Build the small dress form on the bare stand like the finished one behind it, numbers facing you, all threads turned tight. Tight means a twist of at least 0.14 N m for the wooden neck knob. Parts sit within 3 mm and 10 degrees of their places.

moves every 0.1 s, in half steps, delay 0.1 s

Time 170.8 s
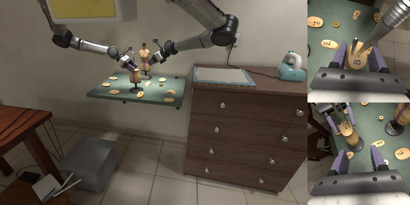C531 R492575512429559539549500587053e577519437 L464587516578559480476500403053e351531518

R502498500 Le502490498
R500498500
hold
hold
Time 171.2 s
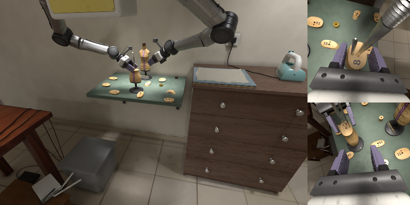C531 R492574512429559539549500587053e576517437 L464587516578559480476500403053e352528517

hold
R510516492502508502530 L482492504
R522534482502518504500 L460484510
R538544462504524506500 L436482516500502500500
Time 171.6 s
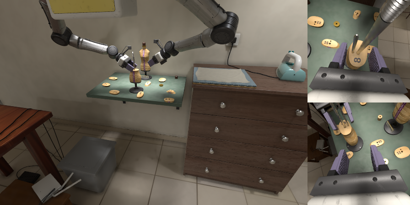C531 R494577511430558543552500585053e576518436 L461586517578559481476500403053e351528517

R554544448506526508500 L424484520500504502500
R562540432506530508500 L418492526500506502500
R564534426506532506500e522462456 L416502530500506504500
R558532422504534504500e518466456 L416512530500506504500
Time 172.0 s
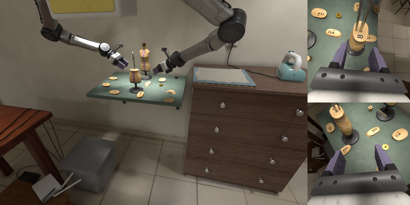C531 R505586499438552559569500573075e578515424 L444583522577560478473500404053e339521516

R556530428504536504500e506480450 L422516530502506502500
R544532430502536502500e496496450 L434518524502506502500
R534534440500536500500 L448516520
R520536464498536498500 L466510518500502502500
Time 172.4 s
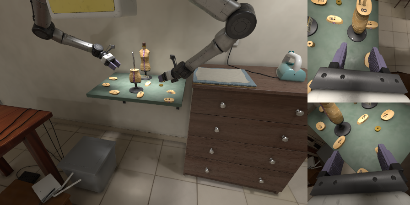C531 R516593483455550574586500552083e580510414 L428586528575562476469500405053e330517512

R508538480494536496500 L476508510500502502500
R502536488494536496500 L488504506
R504534490494536498500
R508532490494536498500
